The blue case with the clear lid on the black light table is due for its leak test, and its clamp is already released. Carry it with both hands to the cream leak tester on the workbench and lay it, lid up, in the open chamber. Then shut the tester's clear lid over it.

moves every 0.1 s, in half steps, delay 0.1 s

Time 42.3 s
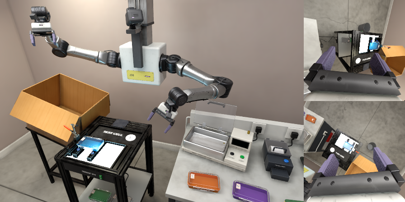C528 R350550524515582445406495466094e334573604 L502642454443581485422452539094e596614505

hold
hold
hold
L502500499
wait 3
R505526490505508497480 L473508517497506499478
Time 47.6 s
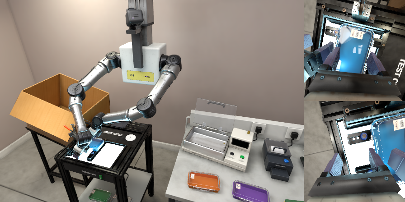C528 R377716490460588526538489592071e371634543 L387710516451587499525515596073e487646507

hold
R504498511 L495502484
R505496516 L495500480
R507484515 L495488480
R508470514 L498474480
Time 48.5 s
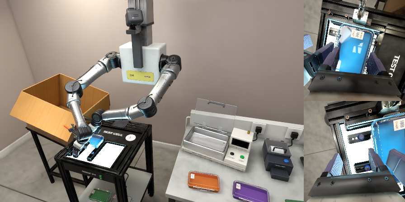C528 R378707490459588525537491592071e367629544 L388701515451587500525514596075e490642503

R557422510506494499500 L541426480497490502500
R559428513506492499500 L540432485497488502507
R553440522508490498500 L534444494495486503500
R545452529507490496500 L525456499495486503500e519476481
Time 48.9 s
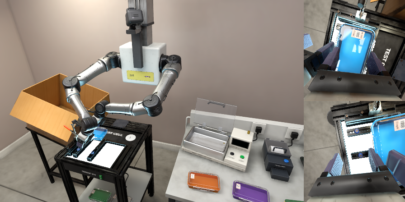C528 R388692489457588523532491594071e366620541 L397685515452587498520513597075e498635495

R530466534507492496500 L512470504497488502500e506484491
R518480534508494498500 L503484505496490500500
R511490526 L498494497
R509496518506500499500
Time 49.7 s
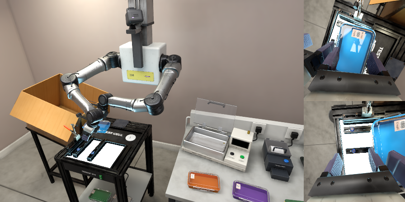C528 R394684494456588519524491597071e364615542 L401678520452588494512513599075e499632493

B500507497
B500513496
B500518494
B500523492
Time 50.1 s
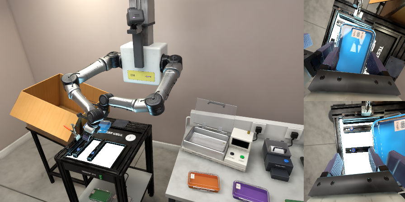C528 R396684494456587520525491596071e366615542 L403678520452588495512513598075e501632492

B500528490
B499534488
B499538487
B499542486
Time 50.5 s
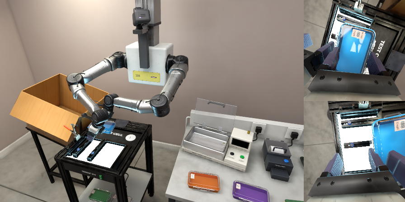C528 R404684492456588521527491596071e375615542 L412678518452588496515513598075e509632488

B498547484
B497551482
B496555481
B495558480
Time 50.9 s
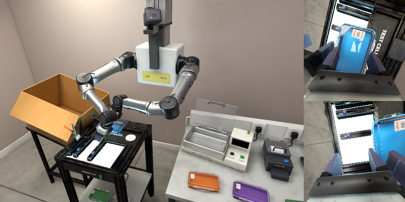C528 R418684490458588523532491594071e392615541 L427678516452588498520513597075e523632481

B494562479
B493565478
B491567477
B490569476
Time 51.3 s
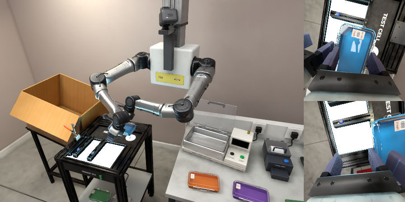C528 R437684488459588526538491592071e414615540 L448678513452588501526513596075e541632471

B489570476
B486572476
B485573475
B484573474
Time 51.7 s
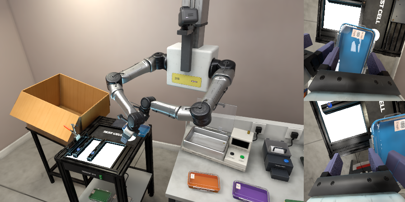C528 R459684485461588528544491589071e440615539 L472678509452588505533513594075e562632462

B482573474
B481573475
B480572475
B479570475
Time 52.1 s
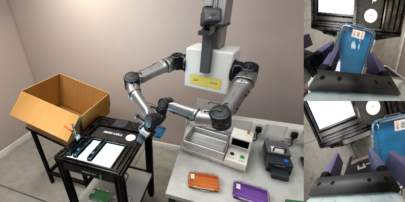C528 R484684483463588531551491585071e469615538 L498678506453588508540513591075e584632452

B478568476
B477566477
B477563477
B477560478
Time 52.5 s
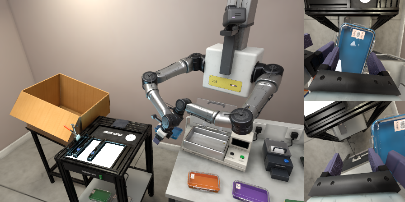C528 R508684482466588534557490582071e497615538 L524678503453588512546513588075e606632443

B477557479
B477555480
B477551481
B478546482
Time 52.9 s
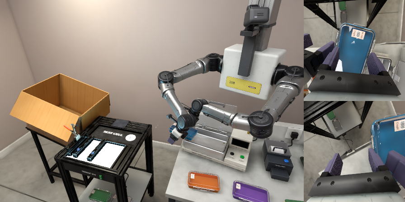C528 R529684480468588536562490578071e521615537 L547678501454588515552513584075e624632435

B480542484
R507496508 B482538485
B483534487
B484529489
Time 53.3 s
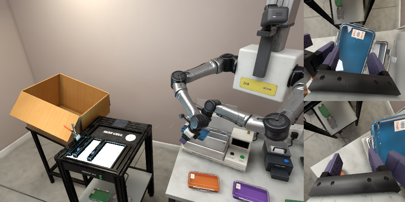C528 R546684480470588538566490575071e541615537 L564678500455588517556513582075e638632430

B486525490
B489521492
B492516494
B494511496
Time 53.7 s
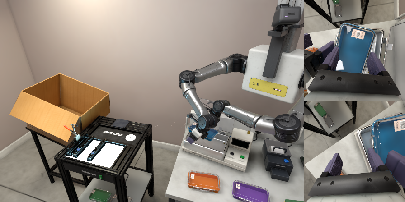C528 R556684480471588539568490573071e553615537 L575678499455588518559513580075e647632427

B496506497
hold
hold
hold
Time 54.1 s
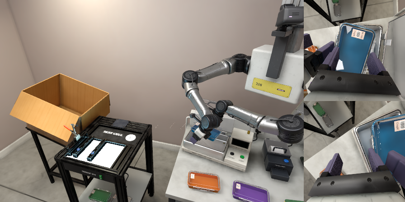C528 R559684480471587539569490572071e557615537 L578678499456588519559513579075e650632426

hold
hold
hold
hold
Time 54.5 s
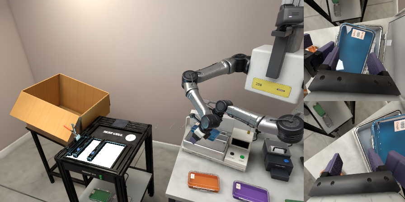C528 R559684480471587539569490572071e556615537 L578678499455588519559513579075e650632426

R522496513504498495500 L490500487496492505500
R535492519504492495500 L494496490496486505500
R541492522504488495500 L499496494496482505500
R543494521506484494500 L500498496496478505500
R548504522506480494500 L504508500494474506500
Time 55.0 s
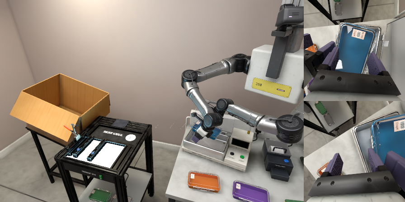C528 R562683481468588536564491576069e556615538 L580677501455588516554512583076e649633427

R550518526506480494500 L508522502494474506500
R541548525 L502552496
R526572519506498494500 L493576485495492503500
R517576513 L487580478
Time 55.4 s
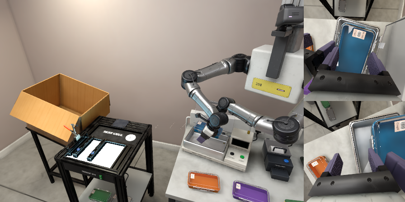C528 R569687483464588532553491584070e556617538 L584681505453587510542513590076e649638431

R513568513 L484572477
R513558513 L484562477
R513552513 L486556476
R514540512 L486544476
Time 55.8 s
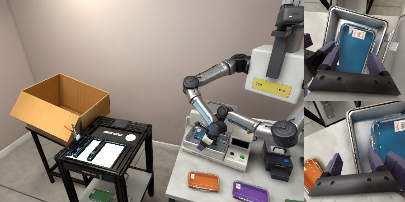C528 R569702483464588531552491585070e559625537 L584696506453588510542512590076e652646434

R513532513 L486536476
R513522513 L484526477
R513516513e505506492 L486520476
L486512476
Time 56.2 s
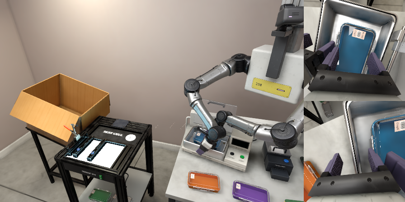C528 R569709483464588531552491585070e561630536 L584703506453588510542512590076e654649436

hold
hold
R510504505 L493506488e497496499
R505504497 L500502500
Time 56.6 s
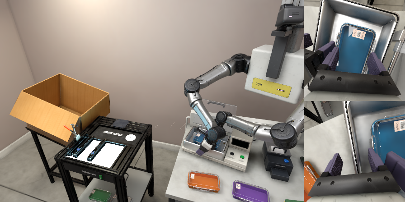C528 R569710483464588531552491585071e561629536 L584703506453588510542513590076e654650436

R501502495 L505498504
R499494494 L504488507
R496476493503502501500 L503468505
R497456495 L501444502498500501462
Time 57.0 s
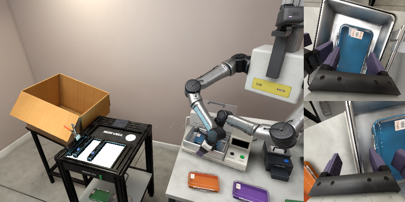C528 R569709482466588534553488584074e561629534 L585702507451587507540515590072e653649437

R493432497 L500416500
R487414501 L501394502
R471410510 L509380504e477440481
R456414520 L516374507e475436482
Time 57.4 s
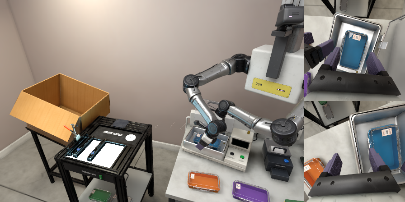C528 R567694482466588534553488584074e558622536 L586683507451587507540516590068e650642434

R445420529 L521372511e475436489
R438426533 L525376515e475438497
R435430535 L535382528499504498500
R434434538 L547394544498506497500
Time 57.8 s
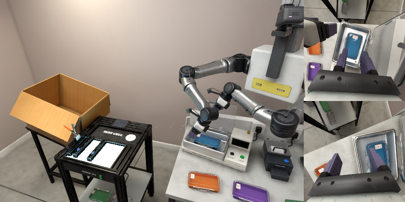C528 R555677488466588534553488584074e553610546 L591655509451587507540516590034e645628431

R434432538 L563424569497508495500
R434432538 L574456588497510495500
R434434538e494456548 L579484600496510498500e457462575
R436436536 L573508598496510498500e460464578
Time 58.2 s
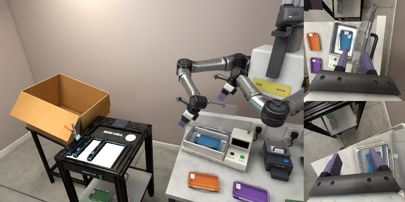C528 R541662496466588534553488584074e550602558 L605641525454588508547517587034e637620440

R440440532 L534544573498508497500e477496563
R449448528 L496574544498504497500e493528539
R461460521 L473578521499502498500
R472472515 L467568508e510548505
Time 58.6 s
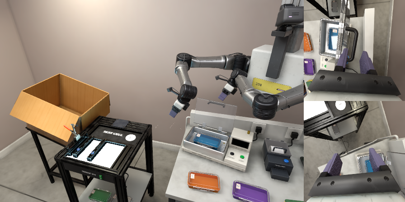C528 R529650503466588534553488584074e550594566 L610652539455589508551518584034e632618453

R485486507 L472554503e511544503
L479542501500500500466
L488522500
hold
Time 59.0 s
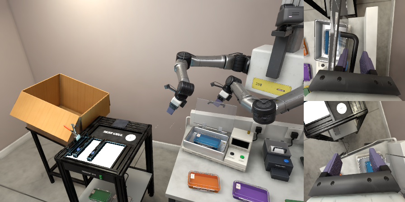C528 R526647504466588534553488584074e550592569 L605662539455589508551518584034e633626454

hold
hold
hold
hold
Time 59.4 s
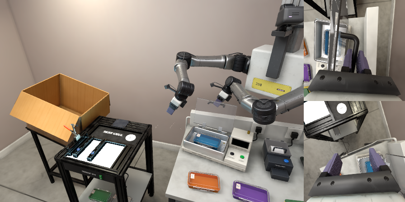C528 R526647504466587534553488584074e550592569 L604663539455589508551518584013e634626454

hold
hold
hold
L491494485
L480486463
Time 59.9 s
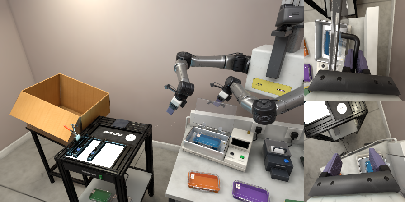C528 R526647504466587534553488584074e550592568 L604663539455589508551518584012e634626454

L464480436
L453484418
L445494409497498502500
L444504408
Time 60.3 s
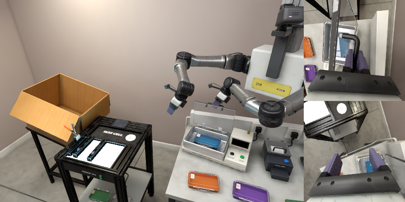C528 R526647504466587534553488584074e550592569 L597659526456589509552517584012e636623444

L444518408497498502500
L445530409
L449544416496498500500
L452554424
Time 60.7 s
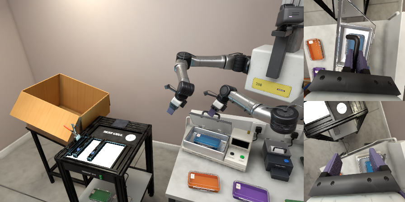C528 R527648504466587534553488584074e550592568 L585664506455589508551518584012e643623431

L458562434497500502500
L463566443
L471564456497500502500
L478560467
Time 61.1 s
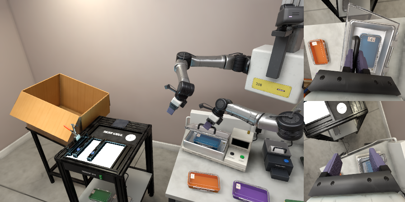C528 R527648504466587534553488584074e550592568 L577678492455589507551520584012e648628426

L482550478
L486540485
L489530490
L492520495498502504500
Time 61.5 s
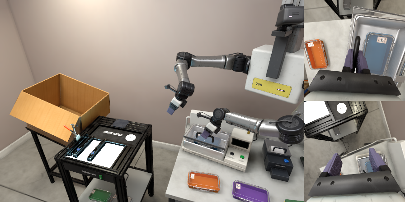C528 R527648504466587535553488584074e550592568 L574689487455589506550520584012e650633427

L495510499
L496502500
L496500500
L496500500
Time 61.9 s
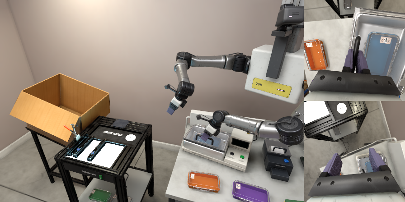C528 R527648504466587534553488584074e550592568 L573692487454589505550520584012e651635427

hold
L496498500
L496500500
L496500500
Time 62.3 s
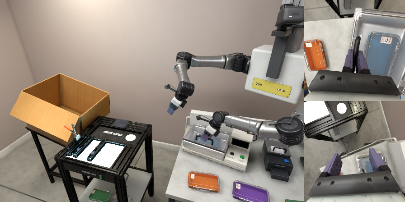C528 R527648504466587535553488584074e550592568 L573693487454589506550520584012e651636427

L496500500
L496502500
L496504500
hold
L495506499
hold
hold
L498500501500500500500
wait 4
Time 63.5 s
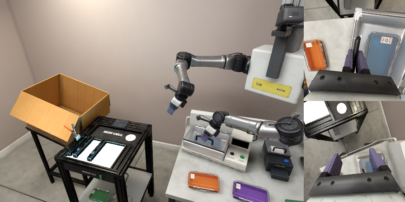C528 R527648504466587534553488584074e550593569 L573693487454589505550521584012e651636427

hold
hold
hold
L500500500500500500514
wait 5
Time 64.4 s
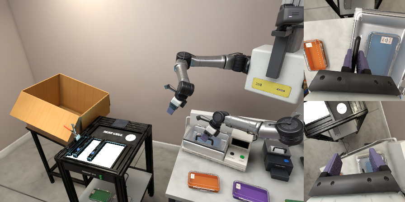C528 R526647504466587534553488584074e550592569 L573693486454589505550521584019e651636427

L501496502500500500519
L506484499500502500500
L515468498499502503535
L527450495498500501500
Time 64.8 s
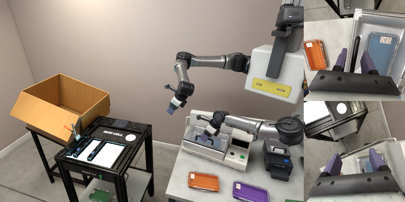C528 R526647504466587535553488584074e550592568 L574691487454589506550521584043e651635427

R500500500 L537438496499500498500
L542428496498500497500
L545426496
L542432496496498498500
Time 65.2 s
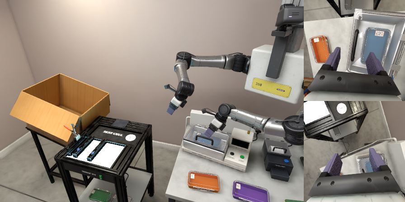C528 R526647504466587534553488584074e550592569 L581679486454589505551522583069e653629420

L538440498495498496500
L531450498498500497500
L524464497
L513482499499500498500
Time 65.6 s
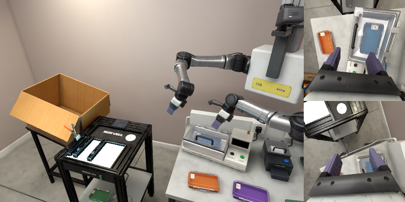C528 R526647504466587534553488584074e550592569 L589665485456590502551523583069e655622416

hold
hold
hold
hold
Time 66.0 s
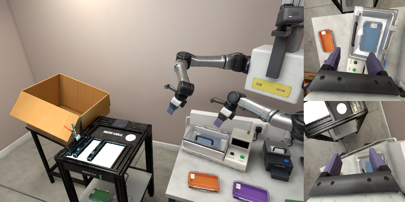C528 R526647504466587534553488584074e550592569 L591663485456590502551523583069e655620415

hold
L498500501
hold
hold
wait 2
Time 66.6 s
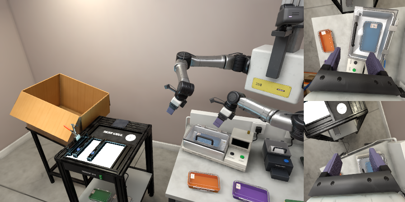C528 R526647504466587535553488584074e550592569 L590663485456590502551523583069e655620415

hold
hold
hold
hold
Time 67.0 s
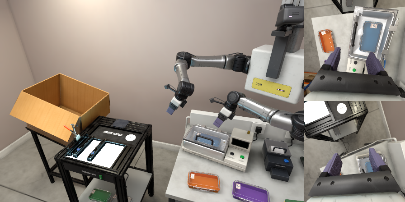C528 R526647504466587534553488584074e550592569 L590663485456590502551523583069e655620415

hold
hold
hold
hold
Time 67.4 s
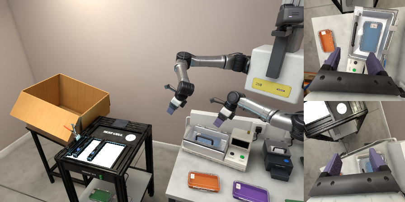C528 R526647504466587534553488584074e550592569 L590663485456590502551523583069e655620415

done
